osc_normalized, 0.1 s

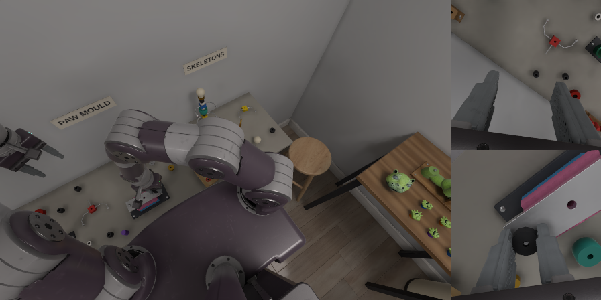R 332 99 78, 0 0 -100, 43 90 0, 26. L 466 298 338, 1 -1 -100, -48 88 -1, 58. Base. Camera -4 -31 889, 37 -24 -90, -53 -85 0

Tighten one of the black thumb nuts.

[0.002, 0.002, 0.000, 0.000, -0.001, -0.335, 1.00, 0.000, 0.000, 0.000, 0.000, 0.000, 0.000, -0.24, 0.000, 0.000, 0.000]
